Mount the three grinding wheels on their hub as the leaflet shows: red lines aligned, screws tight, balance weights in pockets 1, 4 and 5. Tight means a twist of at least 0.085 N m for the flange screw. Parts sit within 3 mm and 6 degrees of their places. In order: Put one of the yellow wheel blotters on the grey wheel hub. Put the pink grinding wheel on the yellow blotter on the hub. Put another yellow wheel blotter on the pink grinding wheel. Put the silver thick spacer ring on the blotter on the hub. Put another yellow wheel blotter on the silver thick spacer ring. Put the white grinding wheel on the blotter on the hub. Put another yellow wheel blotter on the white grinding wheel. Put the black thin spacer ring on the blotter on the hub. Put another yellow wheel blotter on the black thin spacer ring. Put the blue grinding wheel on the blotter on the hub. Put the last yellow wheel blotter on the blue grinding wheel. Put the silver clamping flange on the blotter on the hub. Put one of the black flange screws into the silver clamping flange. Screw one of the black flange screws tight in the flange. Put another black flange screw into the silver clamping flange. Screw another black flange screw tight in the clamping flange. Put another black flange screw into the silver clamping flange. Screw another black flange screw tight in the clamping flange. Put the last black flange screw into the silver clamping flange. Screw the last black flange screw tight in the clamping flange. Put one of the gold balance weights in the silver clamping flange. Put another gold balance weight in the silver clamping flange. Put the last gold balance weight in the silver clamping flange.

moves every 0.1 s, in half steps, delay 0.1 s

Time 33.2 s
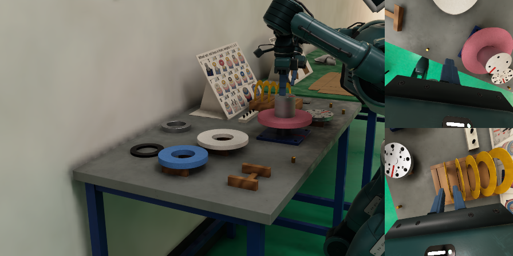C518 R602623778479591463413500549020e669566747 L572600652500600501529499596000e557527580

hold
R500500500500500500480
hold
hold
hold
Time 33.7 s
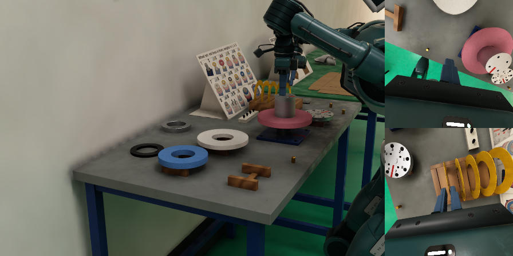C518 R602623778479591463413500549005e669566747 L572600652500600501529499596000e557527580

hold
hold
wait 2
R500490500
R500476500
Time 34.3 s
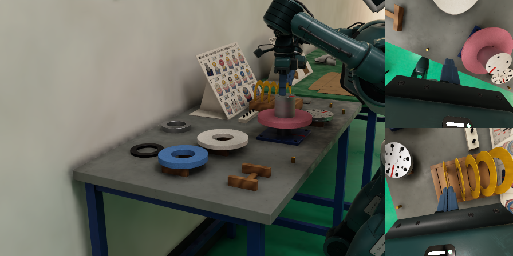C518 R602623778479591463413500549000e669566747 L572600652500600501529499596000e557527580

R500456500
R500440498
R498432486495504495500
R494430467485508490500
